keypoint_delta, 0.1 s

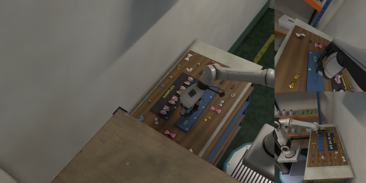R 131 1425 911, -7 100 -3, -88 -7 -47, 0, tips 25 55 153, 26 77 156, 10 64 89, -14 60 80, -31 59 73. Base. Camera 2332, -9 79 61, 99 12 0

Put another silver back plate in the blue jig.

R514505528503501500507501494t502510495i502491495m500499500r500500500l501500500
